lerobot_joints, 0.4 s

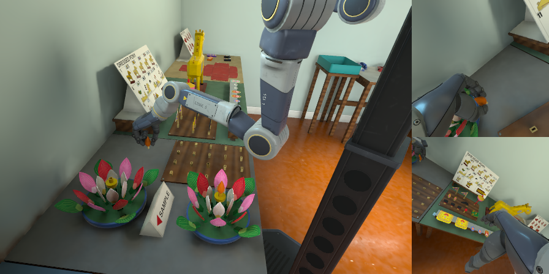R joints 0 105 98 110 -74 -103 -133, 362 -400 401, 0 0 -100, 91 42 0, 96, tips 15 -12 123, 21 106 124, 4 106 125, -13 107 122, -28 104 102. L joints -33 7 41 89 -23 -61 31, 489 289 134, 1 0 -100, -81 -59 0, 16, tips 15 -30 125, 24 -60 126, 7 -62 125, -10 -41 62, -21 -40 56. Torso joints 707. Base. Camera -132 666 604, 57 -63 -53, -72 -69 5
{"right_j1.pos": -0.1, "right_j2.pos": 104.9, "right_j3.pos": 98.5, "right_j4.pos": 110.2, "right_j5.pos": -74.1, "right_j6.pos": -102.7, "right_j7.pos": -132.7, "right_grip.pos": 100, "right_thumb_x.pos": 15.0, "right_thumb_y.pos": -12.0, "right_thumb_z.pos": 123.1, "right_index_x.pos": 21.1, "right_index_y.pos": 105.7, "right_index_z.pos": 124.2, "right_middle_x.pos": 4.0, "right_middle_y.pos": 106.3, "right_middle_z.pos": 125.3, "right_ring_x.pos": -12.5, "right_ring_y.pos": 106.7, "right_ring_z.pos": 121.6, "right_little_x.pos": -28.1, "right_little_y.pos": 104.4, "right_little_z.pos": 102.2, "left_j1.pos": -32.6, "left_j2.pos": 6.9, "left_j3.pos": 41.4, "left_j4.pos": 89.0, "left_j5.pos": -22.5, "left_j6.pos": -61.1, "left_j7.pos": 31.2, "left_grip.pos": 17, "left_thumb_x.pos": 15.0, "left_thumb_y.pos": -29.8, "left_thumb_z.pos": 124.5, "left_index_x.pos": 24.0, "left_index_y.pos": -59.8, "left_index_z.pos": 125.9, "left_middle_x.pos": 6.7, "left_middle_y.pos": -61.8, "left_middle_z.pos": 125.4, "left_ring_x.pos": -10.0, "left_ring_y.pos": -40.8, "left_ring_z.pos": 62.0, "left_little_x.pos": -21.5, "left_little_y.pos": -40.0, "left_little_z.pos": 56.0, "t1.pos": 706.6, "forward.pos": 0.0, "left.pos": 0.0, "turn_left.pos": 0.0}

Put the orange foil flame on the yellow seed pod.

{"right_j1.pos": -0.2, "right_j2.pos": 104.9, "right_j3.pos": 98.4, "right_j4.pos": 110.2, "right_j5.pos": -74.1, "right_j6.pos": -102.7, "right_j7.pos": -132.7, "right_grip.pos": 100, "right_thumb_x.pos": 14.9, "right_thumb_y.pos": -12.0, "right_thumb_z.pos": 123.1, "right_index_x.pos": 21.1, "right_index_y.pos": 105.6, "right_index_z.pos": 124.3, "right_middle_x.pos": 3.9, "right_middle_y.pos": 106.3, "right_middle_z.pos": 125.3, "right_ring_x.pos": -12.6, "right_ring_y.pos": 106.7, "right_ring_z.pos": 121.6, "right_little_x.pos": -28.2, "right_little_y.pos": 104.3, "right_little_z.pos": 102.2, "left_j1.pos": -17.4, "left_j2.pos": 8.6, "left_j3.pos": 48.3, "left_j4.pos": 94.6, "left_j5.pos": -7.9, "left_j6.pos": -62.9, "left_j7.pos": 2.6, "left_grip.pos": 2, "left_thumb_x.pos": 15.1, "left_thumb_y.pos": -33.6, "left_thumb_z.pos": 123.8, "left_index_x.pos": 23.3, "left_index_y.pos": -58.4, "left_index_z.pos": 125.1, "left_middle_x.pos": 6.6, "left_middle_y.pos": -60.2, "left_middle_z.pos": 124.8, "left_ring_x.pos": -10.1, "left_ring_y.pos": -41.0, "left_ring_z.pos": 62.6, "left_little_x.pos": -21.2, "left_little_y.pos": -40.0, "left_little_z.pos": 56.0, "t1.pos": 706.6, "forward.pos": 0.0, "left.pos": -0.1, "turn_left.pos": 0.0}
